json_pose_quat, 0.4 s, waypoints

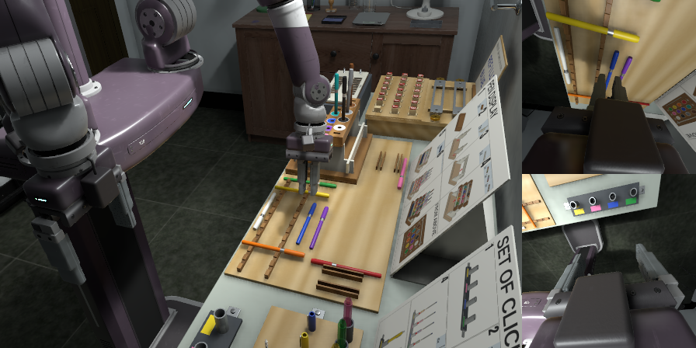R 251 -342 1095, 0 0 -100, 0 -100 0, 94. L 393 121 879, 2 -26 -97, 100 3 2, 16. Base. Camera 612 -634 1459, -33 76 -56, 93 35 -8
{"right": {"position": [0.251, -0.342, 1.095], "rotation": [0.000, 1.000, 0.000, 0.000], "gripper": 0.094}, "left": {"position": [0.393, 0.121, 0.879], "rotation": [0.099, 0.690, 0.712, -0.085], "gripper": 0.016}, "base": [0.000, 0.000, 0.000]}

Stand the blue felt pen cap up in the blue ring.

{"right": {"position": [0.251, -0.342, 1.094]}, "left": {"position": [0.401, 0.068, 0.842], "rotation": [0.120, 0.703, 0.691, -0.119]}}
